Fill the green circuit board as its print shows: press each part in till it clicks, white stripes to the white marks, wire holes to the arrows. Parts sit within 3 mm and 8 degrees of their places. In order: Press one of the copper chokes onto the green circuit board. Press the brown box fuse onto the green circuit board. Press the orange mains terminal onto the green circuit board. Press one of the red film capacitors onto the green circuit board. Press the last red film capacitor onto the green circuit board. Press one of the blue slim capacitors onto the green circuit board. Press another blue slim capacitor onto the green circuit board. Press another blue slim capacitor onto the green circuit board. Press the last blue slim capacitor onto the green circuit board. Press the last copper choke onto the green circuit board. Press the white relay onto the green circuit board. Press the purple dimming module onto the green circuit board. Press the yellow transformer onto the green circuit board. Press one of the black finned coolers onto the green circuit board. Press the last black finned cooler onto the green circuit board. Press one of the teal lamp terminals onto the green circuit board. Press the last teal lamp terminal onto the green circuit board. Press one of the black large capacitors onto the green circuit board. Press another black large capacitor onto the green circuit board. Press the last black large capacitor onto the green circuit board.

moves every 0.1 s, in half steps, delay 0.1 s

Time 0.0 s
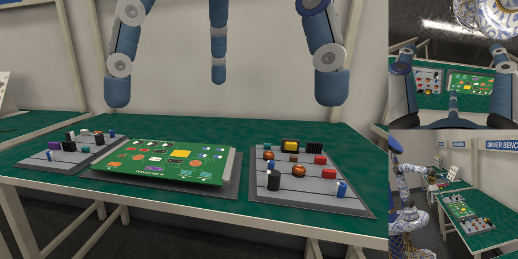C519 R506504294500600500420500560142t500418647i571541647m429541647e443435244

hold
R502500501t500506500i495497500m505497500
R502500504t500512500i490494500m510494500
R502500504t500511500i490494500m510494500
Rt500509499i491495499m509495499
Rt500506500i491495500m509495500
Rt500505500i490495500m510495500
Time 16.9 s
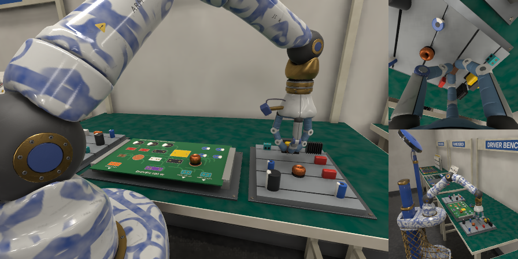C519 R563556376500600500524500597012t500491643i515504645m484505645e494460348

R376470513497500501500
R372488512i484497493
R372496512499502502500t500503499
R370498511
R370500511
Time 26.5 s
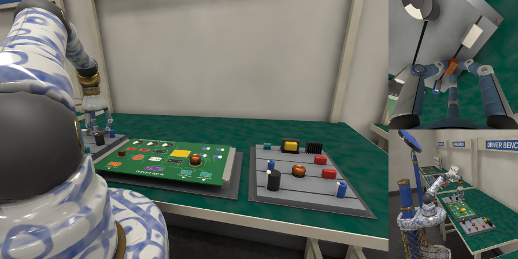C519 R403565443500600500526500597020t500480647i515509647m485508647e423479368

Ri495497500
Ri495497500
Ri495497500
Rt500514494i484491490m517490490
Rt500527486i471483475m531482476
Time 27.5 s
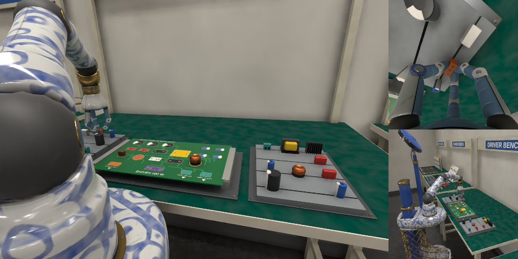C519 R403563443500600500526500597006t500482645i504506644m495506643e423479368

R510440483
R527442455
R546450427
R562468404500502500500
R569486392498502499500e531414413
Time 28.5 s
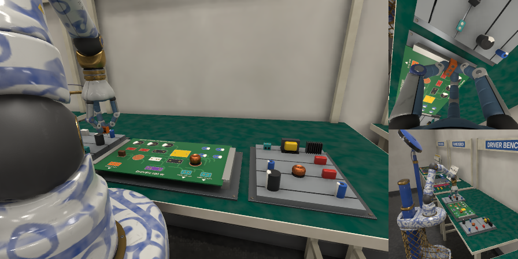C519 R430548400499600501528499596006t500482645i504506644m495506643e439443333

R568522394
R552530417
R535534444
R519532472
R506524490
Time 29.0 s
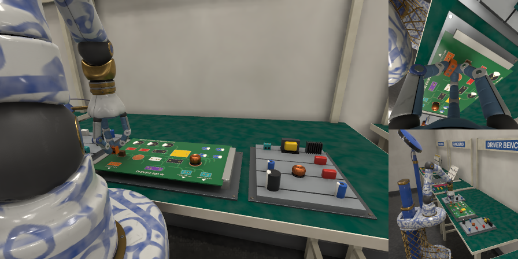C519 R444555377499600500529500596006t500482645i504506644m495506643e449436318

R501514498
R500506500
hold
R500500500
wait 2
R498504499502498504500
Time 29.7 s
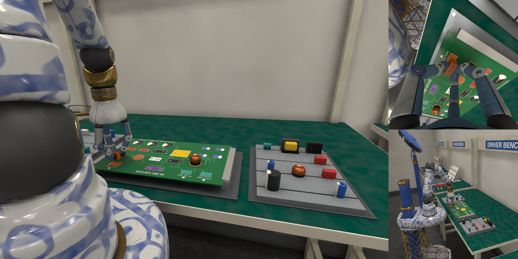C519 R444558377500600500529501596006t500482645i504506644m495506643e448437320

R498508499504494505500
R500510500502496504500
R498510499
R498508499
R500504500
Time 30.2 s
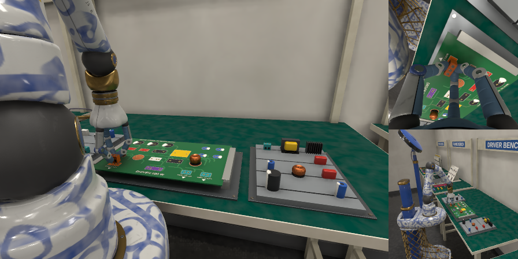C519 R443560377497600501526500596006t500482645i504506644m495506643e448437321

hold
hold
R500500500
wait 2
R501508498
R501514498
R500514500
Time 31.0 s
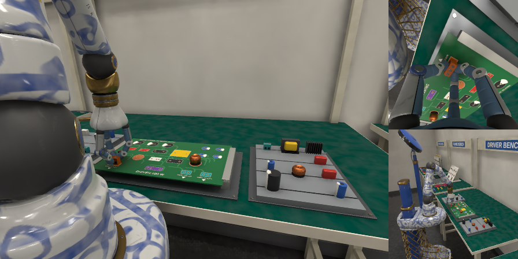C519 R444562376497600501526500596006t500482645i504506644m495506643e448438322

R500518500
R500522500
R500524500m531479468
Rt500531480
hold
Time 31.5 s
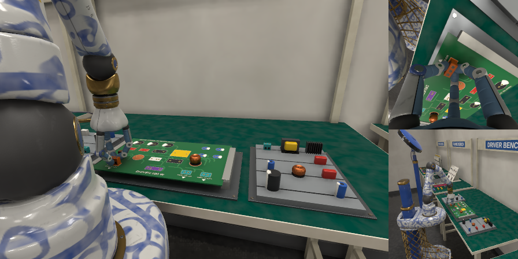C519 R444562376497600501526500596006t500483644i504506644m495506642e448438323

hold
R500514500
R500506500
R500502500
R500498500
R500496500
R500498500
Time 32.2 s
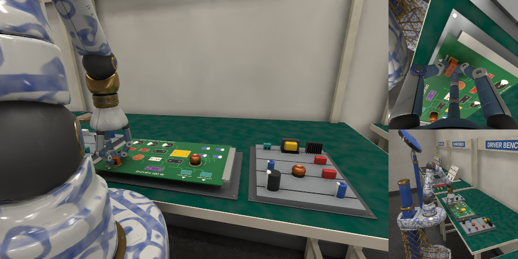C519 R444562376497600501526500596006t500483644i504506644m495506643e448438323

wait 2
R500496500t500517491i481487484m518488486
Rt500501500i499500500m501500500
Rt500499500i501500500m499500500
Rt500499500i501500500m499501500
Rt500499499i501500499m499500499
Rt500498499i501500499m498501499
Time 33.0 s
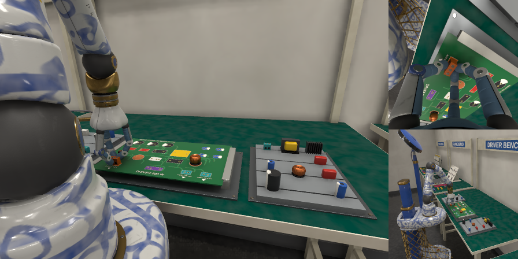C519 R444562377497600501526500596011t500480645i507508645m493508644e448438322

Rt500494500i509503500m491503501
Rt500493501i513505501m489504502
Rt500495501i513504501m489503503
R500498500t500497501i509503501m492503502
R503486499t500500501
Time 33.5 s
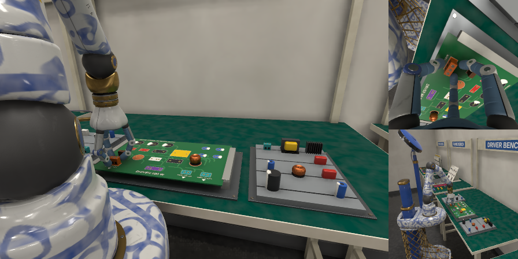C519 R443562376497600501526500596031t500473646i519512646m482511645e448438322

R507472500t500501501m497501501
R531458500
R560454501
R594466502t500501500m499500500
R617482502
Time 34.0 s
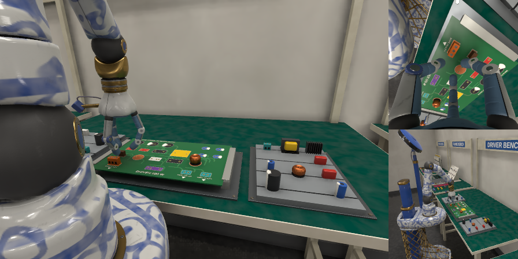C519 R453552377496600502526499596035t500474647i522513646m478513647e452436315

R629494502499500497500
R634500498
R633502495
R631500494499500497500e515512546
R633500491
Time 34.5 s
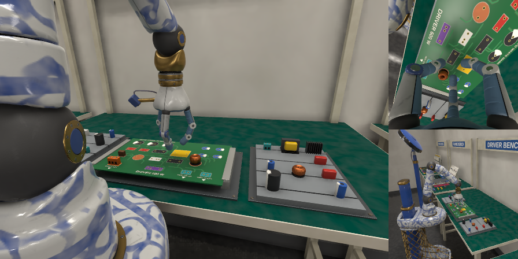C519 R488551376496600501526500596035t500474647i522513646m478513646e458437320

R633502488
R633502484
R630502482499500495500
R629502479
R629502474
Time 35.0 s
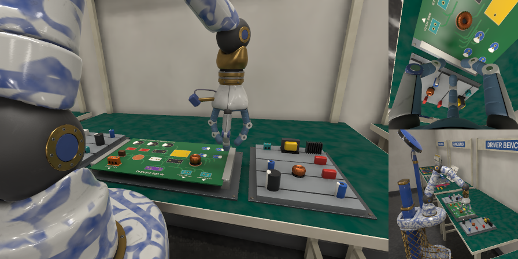C519 R524551372498600500526500597035t500474647i522513646m478513646e467442334

R630502473
R628500469e572542531
R627500466
R625502465
R618510466500502496500
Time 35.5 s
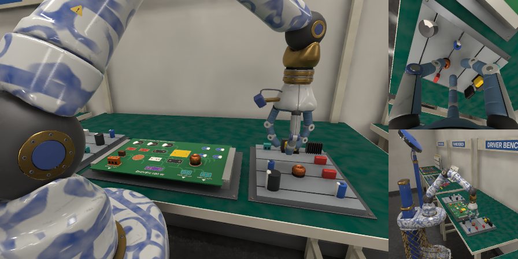C519 R560551363498600500526501597035t500474647i522513646m478513646e488453342

R603518471
R570526481
R536532491
R513528498
R503522499
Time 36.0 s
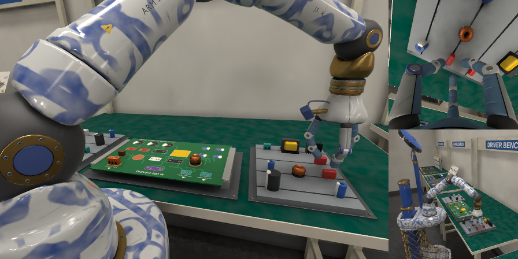C519 R580557357499600500527500596035t500474647i522513646m478513646e505465343

R498514499
R499506502
hold
hold
hold
R500508500
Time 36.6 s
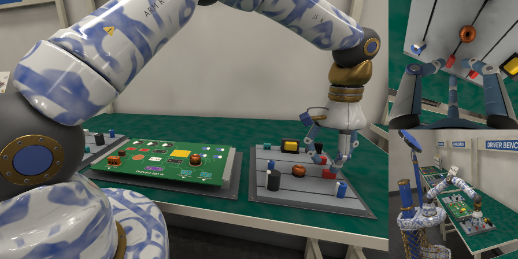C519 R580559357500600500527500596035t500474647i522513646m478513646e506466343

R502516501
R502520501
R499518502t500503500i499499500m502499500
R499514502t500505500i497498500m504498500
R500508500t500505500
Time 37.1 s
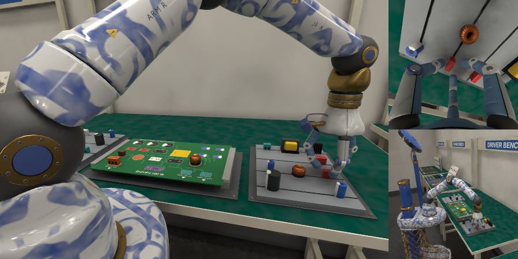C519 R580563358500600500527500596035t500475647i522513646m478513646e507468344

Rt500505500i497498500m504498500
Rt500505500i497498500m504498500
Rt500505500i497498501m504498500
Rt500505500i497498501m504498500
Rt500500499i496498500m504497500
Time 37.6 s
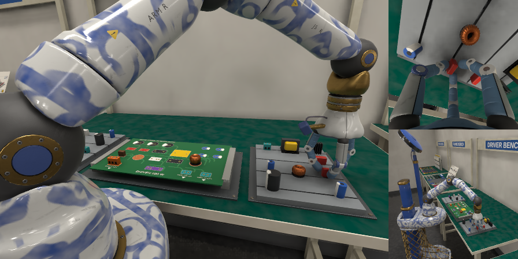C519 R580564358500600500527500596022t500482647i518510646m483510647e507468344

Rt500507497i492495496m508495496
Rt500521489i476486484m524486484
Rt500532480i466480471m534480470
Rt500528483i473483478m528483477
Rt500531479i477483479m521483480
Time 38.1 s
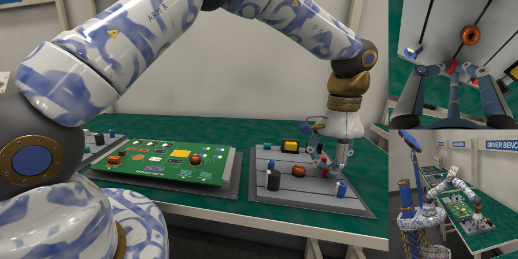C519 R580564357500600500527500596007t500484647i506507642m495507642e507468344

Rt500534476i473481473m526481473
Rt500535475i471481471m527480471
R500498504
R500486504e493498503
R497468505t500534476m527480472e487490502
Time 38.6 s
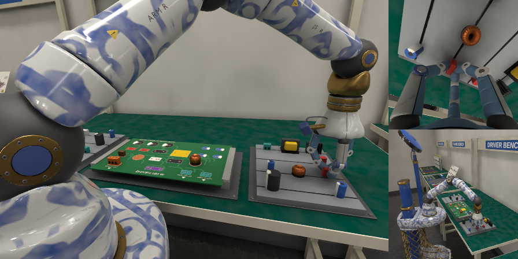C519 R580564357500600500527500596006t500484646i506507642m496507641e507468344

R479450511
R454440515i472480471
R420442525
R393452534
R380470541498500499500
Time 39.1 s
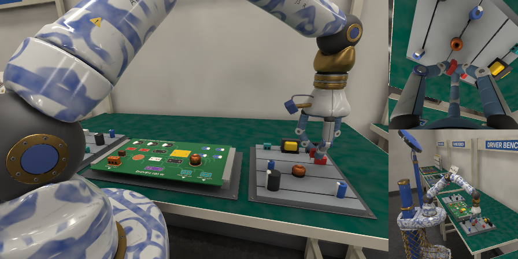C519 R570552361500600500527500596006t500484646i506507642m496507641e496459343

R376488540
R373496541e419462487
R373498541e423468485
R373500541
R375500542497500501500
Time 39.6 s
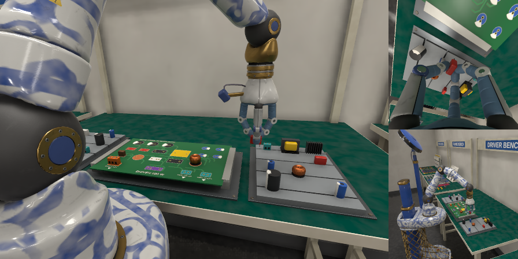C519 R536548372502600500527500596006t500484646i506507642m496507641e472445339

R376500540
R375500542
R375500542
R376500540500500500500
R376500540
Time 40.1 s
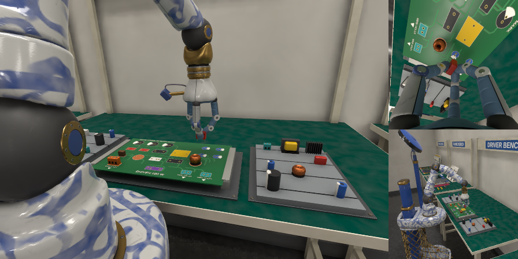C519 R501548384502600499527501596006t500484646i506507642m496507641e458440331

R376502540
R378512541499502502500e458506512
R384524538
R410532530
R442536519
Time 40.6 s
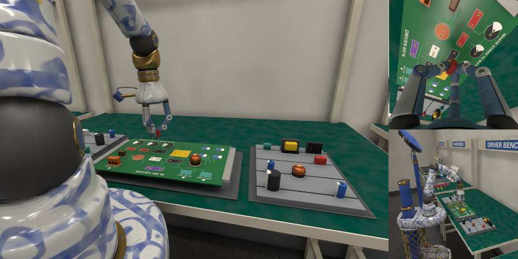C519 R467551395503600498528501596006t500484646i506507642m496507641e447441332

R472532509
R491522504
R500512500
R503506499
hold
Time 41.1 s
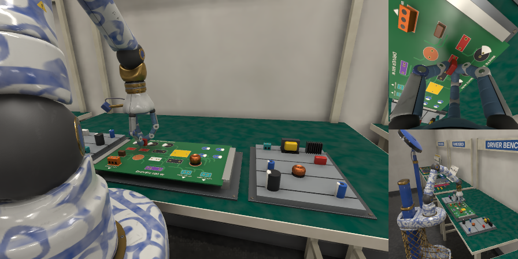C519 R459558398503600498528501596006t500484646i506507642m496507641e443444337

R500500500
hold
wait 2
R500502500499500495500
R500506500499500490500
R500510500500500493500
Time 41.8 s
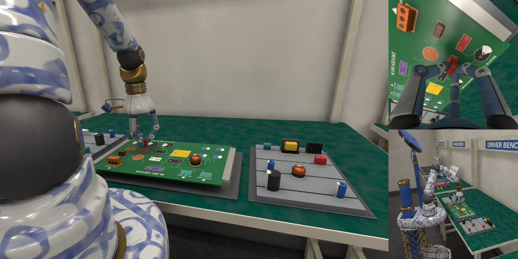C519 R459558398504600498528501596006t500484646i506507642m496507641e443444338

R501510498
R500506500
R500506500
hold
hold
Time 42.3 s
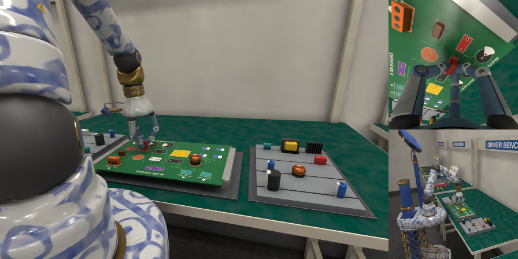C519 R459560398507600498528500596006t500485646i506507642m496507641e441445339

hold
R500512500
R500520500
R500524500
R500526500
R500524500
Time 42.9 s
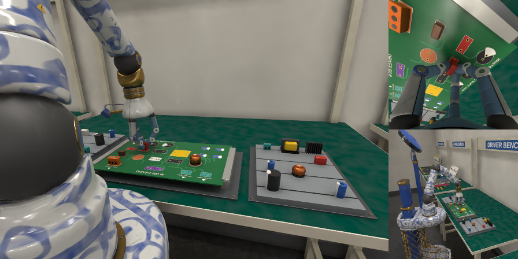C519 R459562398507600498528500596006t500485645i506507642m496508641e441446340

R500524500i472480472
hold
hold
R502516501
R502508501
R502502501
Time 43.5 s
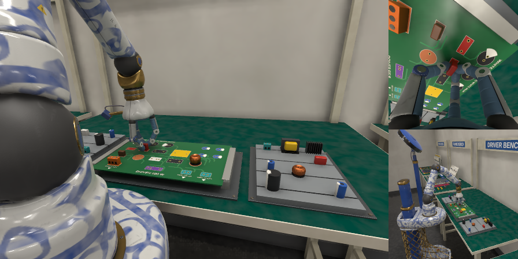C519 R459562398507600498528500596006t500485645i506508642m496508641e441446340

R502498501
R500496500
hold
Ri472479471
hold
R502498501t500526484i477483480m521484480
Rt500509496i491494495m508494495
R502500501t500499500i500501500m500500501
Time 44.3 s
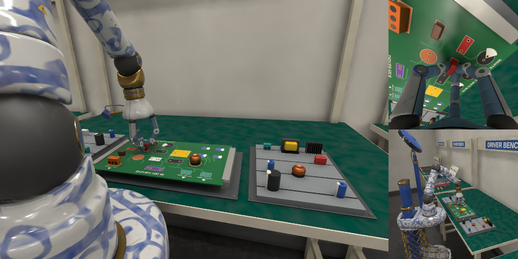C519 R459562398507600498528500596006t500485645i506508642m496508641e441445340

R500502500i501501500m499501500
Rt500499499
R500502500t500499499i501501499m498501499
Rt500495500i505502501m493503501
Rt500493500i509503502m490503502
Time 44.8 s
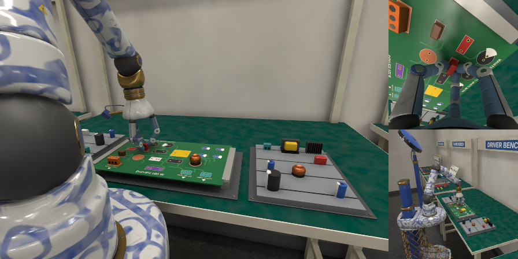C519 R459562398507600498528500596013t500481646i509509643m494510642e441445340

Rt500494501i510502503m489502504
R500498500t500498501i508502503m491501503
R501486498i505501502
R505472499t500499500i504501501m495501501
R528458496
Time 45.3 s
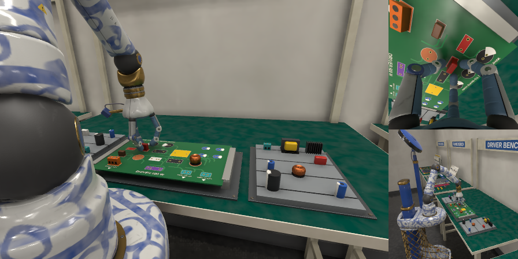C519 R460560397507600498528500596030t500476647i519512646m481512646e441445339

R554454491i503501500
R588464485502500501500
R613478479
R625490477499500502500e535502507
R627496478499500502500e535508519
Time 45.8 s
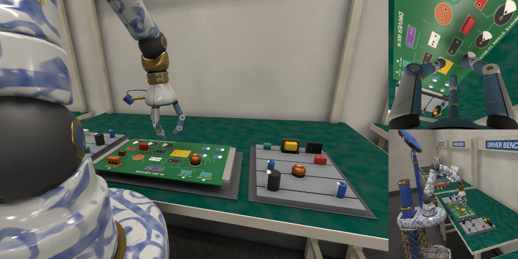C519 R481551393506600499528500596035t500474646i523513646m478513646e450441333

R627500478e541510525
R628502476502500501500e546512528
R628500476502498501500e551518528
R628500476
R626500475500500500500
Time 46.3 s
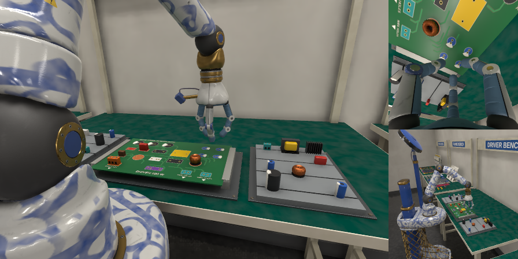C519 R517551387503600499527500596035t500474646i523513646m478513646e462445340

R625500477501500503500
R627500478
R628500476502500501500
R626500475
R625502477e582554514
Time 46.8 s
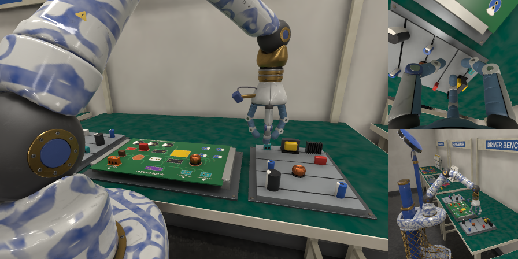C519 R552551380500600499527501596035t500474646i523513646m478513646e483454347

R623508478502500501500e587564510
R617516479
R592526482
R562532490
R532526498
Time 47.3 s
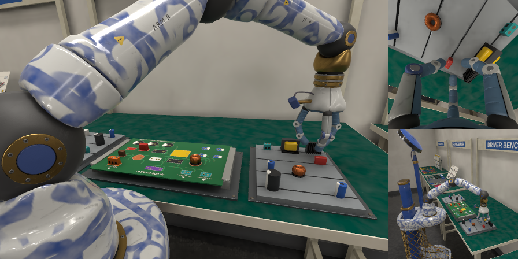C519 R582555374499600499526501596035t500474646i523513646m478513646e507472348

R510520499
R500510500
R499506502
hold
hold
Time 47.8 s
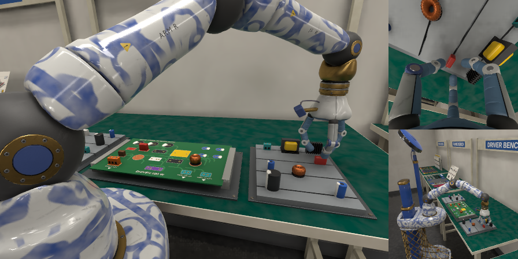C519 R585559374500600500527500596035t500474646i523513646m478513646e510476348

hold
R500508500
R499518502
R499520502
R502518501t500502500i498499500m502499500
R500512500502500501500t500504500i496498500m503498500
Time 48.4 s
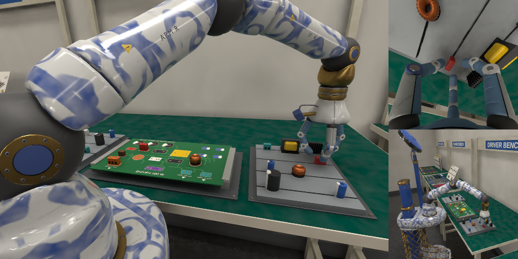C519 R584563375500600500527500596035t500474646i523513646m478513646e511478349

R500506500t500504500m503498500
R500502500t500504500i496498500m504498500
Rt500504500i496498500m504498500
R500500500t500504500i496498500m504498500
Rt500504500i496497500m504498500
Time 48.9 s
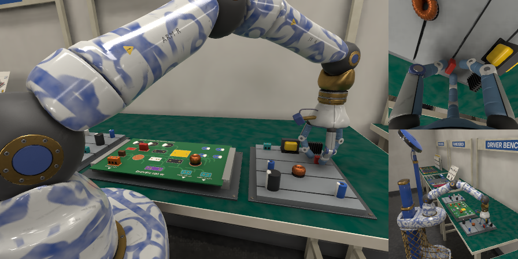C519 R585565375499600500527500596025t500480646i518511646m483510646e511478349

Rt500499500i496497500m504498500
Ri496497500m504497500
Ri500499500m504497500
Ri501501500m504497500
Rm504497500
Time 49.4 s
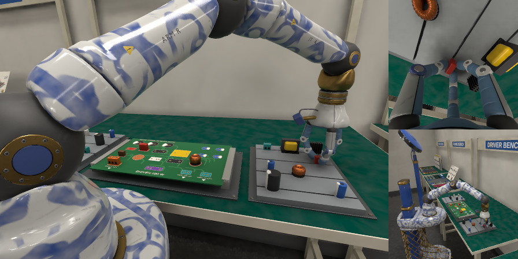C519 R585565375499600500527500596018t500479647i513508647m488507647e511478349

Ri499499500m501499500
Rt500514494i482490490m516490489
Rt500527485i468481475m530482474
R500498500t500534477i463478463m537478460
R499486502i470481469m532479465
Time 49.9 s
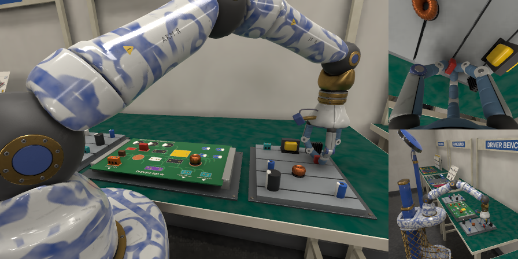C519 R585565374499600500527500596007t500481646i506505643m495505644e511478349

R496470502t500534477i469481468m533479464
R479452504t500533478
R456442507i469480468
R422442514
R392450522e407426503
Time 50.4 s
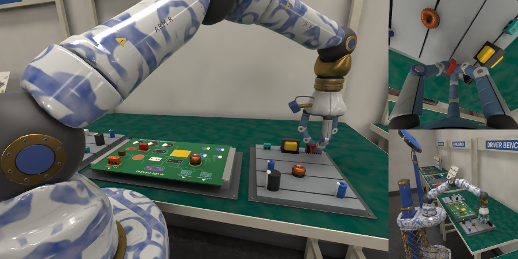C519 R580555375500600501527499596005t500483645i505505643m495505644e506471348

R376468524498500499500
R374486525
R372496524
R372498524
R371500526
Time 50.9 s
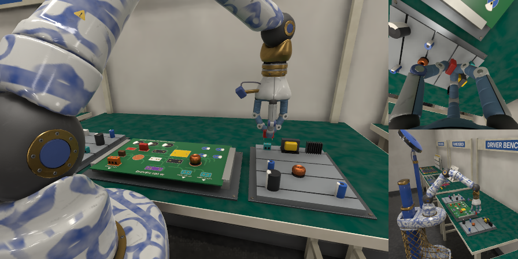C519 R547548382501600501527499596005t500483645i505505643m495505644e481453346

R371500526500500500500
R374500525
R374500525
R374500525e447482476
R374498525e452486476
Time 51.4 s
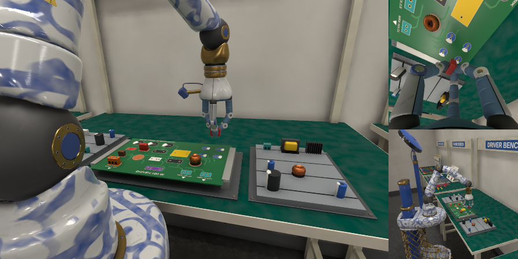C519 R512548389502600501527498596005t500483645i505505643m495505644e463443337

R374498525e458488477
R374500525
R372500524502500501500
R374504525
R376512524
